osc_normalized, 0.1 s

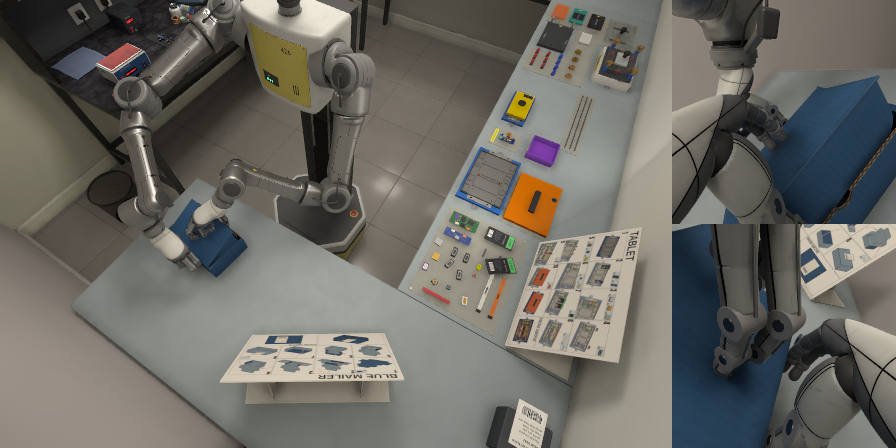R 713 15 56, 0 0 -100, 16 99 0, 65, tips 12 10 134, 25 91 135, 7 91 135, -11 43 71. L 598 23 104, 11 -4 -99, -90 41 -11, 87, tips 10 1 133, 25 -102 135, 7 -102 135, -11 -43 71. Base. Camera 786 677 1092, -40 -28 -87, -58 82 0

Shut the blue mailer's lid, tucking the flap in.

[0.000, 0.000, 0.000, 0.000, 0.000, 0.000, -0.24, 0.000, 0.000, 0.000, 0.000, 0.000, 0.000, 0.000, 0.000, 0.000, 0.000, 0.000, 0.000, 0.001, 0.003, -0.002, 0.000, 0.000, 0.000, -0.39, 0.000, 0.008, 0.001, 0.000, 0.000, 0.000, -0.001, -0.007, 0.003, 0.000, 0.000, 0.000, 0.000, 0.000, 0.000]
